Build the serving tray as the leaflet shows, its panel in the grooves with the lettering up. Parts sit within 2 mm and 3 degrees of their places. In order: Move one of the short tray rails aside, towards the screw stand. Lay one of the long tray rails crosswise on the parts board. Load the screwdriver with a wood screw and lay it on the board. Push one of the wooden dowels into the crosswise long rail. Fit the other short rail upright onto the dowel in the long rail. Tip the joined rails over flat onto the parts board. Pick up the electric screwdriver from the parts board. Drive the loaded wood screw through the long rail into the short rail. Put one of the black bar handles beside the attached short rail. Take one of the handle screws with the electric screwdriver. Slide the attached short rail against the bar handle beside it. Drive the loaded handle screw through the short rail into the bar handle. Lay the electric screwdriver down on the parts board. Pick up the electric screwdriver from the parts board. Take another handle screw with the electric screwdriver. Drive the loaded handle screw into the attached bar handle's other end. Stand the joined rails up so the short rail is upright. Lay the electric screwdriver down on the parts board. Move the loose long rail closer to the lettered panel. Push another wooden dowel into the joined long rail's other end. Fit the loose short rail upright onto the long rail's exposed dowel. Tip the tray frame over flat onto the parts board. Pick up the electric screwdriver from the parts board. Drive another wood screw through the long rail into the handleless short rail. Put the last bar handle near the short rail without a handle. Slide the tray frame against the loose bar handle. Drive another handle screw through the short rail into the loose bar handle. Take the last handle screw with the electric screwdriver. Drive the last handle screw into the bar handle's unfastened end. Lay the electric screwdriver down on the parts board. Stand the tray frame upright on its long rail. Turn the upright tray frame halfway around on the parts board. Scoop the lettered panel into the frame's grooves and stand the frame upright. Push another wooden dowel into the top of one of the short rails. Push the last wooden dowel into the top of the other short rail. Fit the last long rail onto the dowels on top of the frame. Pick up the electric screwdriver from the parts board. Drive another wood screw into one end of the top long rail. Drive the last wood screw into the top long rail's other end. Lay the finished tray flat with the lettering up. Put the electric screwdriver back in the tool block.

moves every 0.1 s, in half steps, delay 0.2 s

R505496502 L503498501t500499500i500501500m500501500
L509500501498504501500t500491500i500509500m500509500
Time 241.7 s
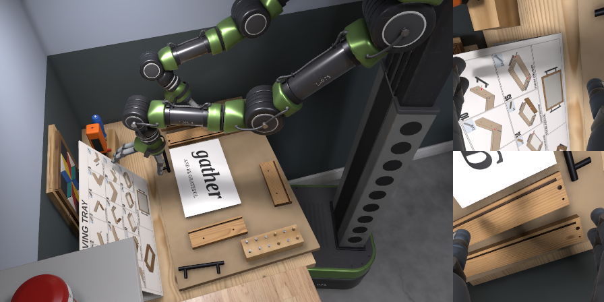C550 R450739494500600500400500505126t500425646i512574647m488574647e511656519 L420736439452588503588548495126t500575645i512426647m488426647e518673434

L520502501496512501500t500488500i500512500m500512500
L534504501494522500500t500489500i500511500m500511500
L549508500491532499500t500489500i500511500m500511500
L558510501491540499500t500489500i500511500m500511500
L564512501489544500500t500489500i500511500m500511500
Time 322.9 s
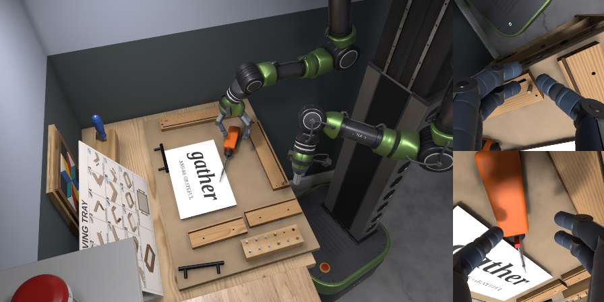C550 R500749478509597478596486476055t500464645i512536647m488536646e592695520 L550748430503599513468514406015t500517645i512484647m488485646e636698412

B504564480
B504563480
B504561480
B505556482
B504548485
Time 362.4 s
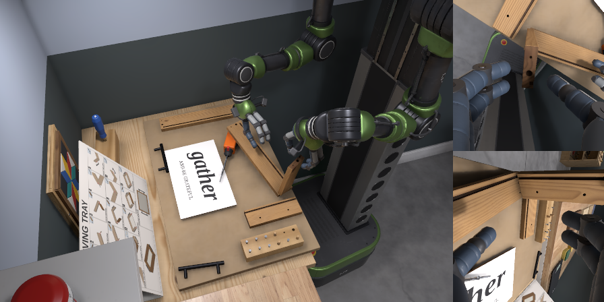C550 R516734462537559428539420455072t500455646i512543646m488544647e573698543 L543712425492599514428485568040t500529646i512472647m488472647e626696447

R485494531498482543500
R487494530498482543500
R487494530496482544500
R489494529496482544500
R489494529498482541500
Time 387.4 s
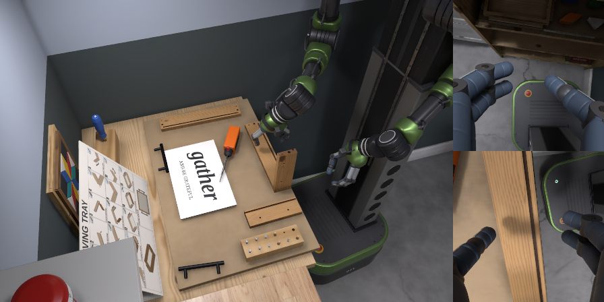C550 R534752480497598521597498524072t500455646i512544646m488544646e586698553 L585761445450585482469502595034t500526645i512475646m488475646e679669482

B437507480
B440507481
B445506483
B453506485
B463504488
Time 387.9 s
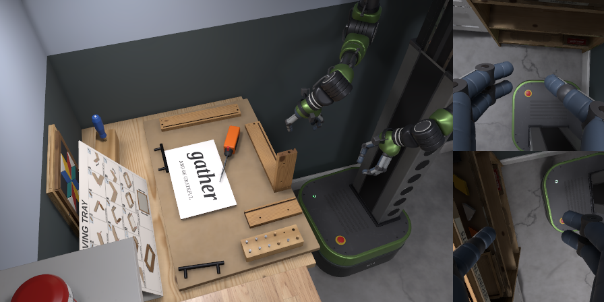C550 R564752495498598521599498517072t500455646i512544646m488544646e620698563 L613761455449585485476502597034t500526645i512475646m488475646e708669486

B475503492
B488501496
hold
hold
hold
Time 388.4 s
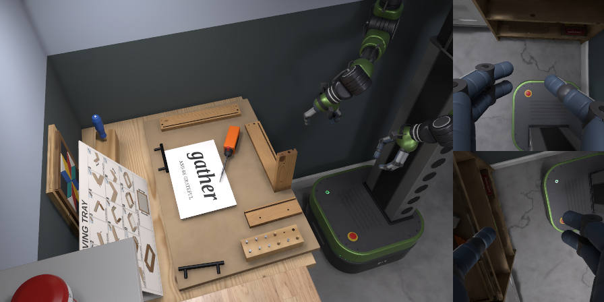C550 R575752499498598521599499514072t500455646i512544646m488544646e633698565 L623761459448585487478502598034t500526645i512475646m488475646e719670486

hold
hold
hold
hold
hold
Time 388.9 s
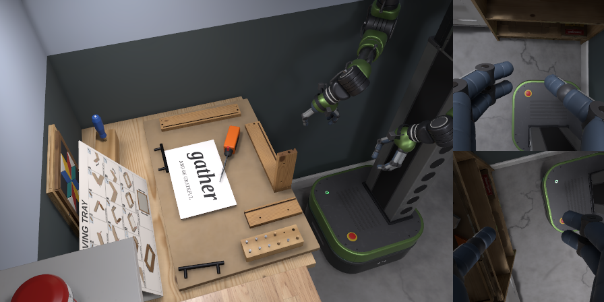C550 R574752499499598521599498514072t500455646i512544646m488544646e633698566 L623761459449585487478502598034t500526645i512475646m488475646e719669487

hold
R478498497497502499500 L487498498498500507500
R456494496494506500500 L473496495495500517500
R425490493489510500500 L455494493494498530500
R404488492487514500500 L441492489493498539500
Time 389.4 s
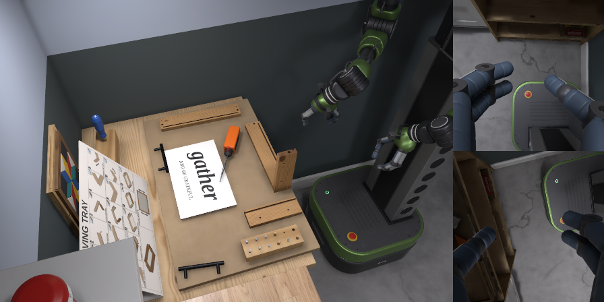C550 R570752499499598519599498513072t500455646i512544646m488544646e633698564 L620761458444582486478502598034t500526645i512475646m488475646e719670485

R385486488485514499500 L428488488492496543500
R375484489483516500500 L416486485491496546500
R371484489483516500500 L408482486490494548500
R370482487482518502500 L401480484488494549500
R370482487482518502500 L392474483487492547500
